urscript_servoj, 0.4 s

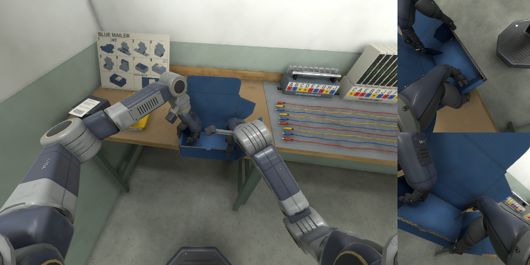R joints 27 32 -53 113 2 -93 41, 508 -116 923, 17 7 -98, 98 -13 15, 96, tips 16 -15 121, 21 107 124, 4 110 123, -13 110 120, -29 107 100. L joints 15 78 -76 63 83 -88 -49, 536 58 899, 4 40 -92, 9 91 40, 20, tips 15 -32 123, 24 -65 124, 7 -67 125, -10 -42 60, -22 -40 54. Torso joints 545. Base. Head 0 48. Camera 112 0 1405, 67 0 -75, 0 -100 0
servoj([0.4710, 0.5654, -0.9264, 1.9804, 0.0375, -1.6181, 0.7198]) # right
rq_move(0) # right
set_thumb([0.016, -0.015, 0.121]) # right
set_index([0.021, 0.107, 0.124]) # right
set_middle([0.004, 0.110, 0.123]) # right
set_ring([-0.013, 0.110, 0.120]) # right
set_little([-0.029, 0.107, 0.100]) # right
servoj([0.2652, 1.3527, -1.3303, 1.1072, 1.4458, -1.5276, -0.8628]) # left
rq_move(203) # left
set_thumb([0.015, -0.032, 0.123]) # left
set_index([0.024, -0.065, 0.124]) # left
set_middle([0.007, -0.067, 0.125]) # left
set_ring([-0.010, -0.042, 0.060]) # left
set_little([-0.022, -0.040, 0.054]) # left
set_torso([0.545])
set_base([0.000, 0.000, 0.0000])
set_head([-0.0006, 0.8386])

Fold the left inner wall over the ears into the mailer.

servoj([0.4705, 0.5675, -0.9224, 1.9712, 0.0488, -1.6184, 0.7178]) # right
set_thumb([0.015, -0.016, 0.121]) # right
set_index([0.021, 0.109, 0.122]) # right
set_middle([0.004, 0.108, 0.125]) # right
set_ring([-0.013, 0.110, 0.119]) # right
set_little([-0.028, 0.108, 0.099]) # right
servoj([0.2664, 1.3564, -1.3328, 1.1083, 1.4433, -1.5337, -0.8624]) # left
rq_move(255) # left
set_thumb([0.017, -0.054, 0.115]) # left
set_index([0.021, -0.051, 0.120]) # left
set_middle([0.006, -0.052, 0.119]) # left
set_ring([-0.010, -0.042, 0.059]) # left
set_little([-0.021, -0.041, 0.053]) # left
set_base([0.000, 0.000, 0.0001])
set_head([-0.0014, 0.8362])
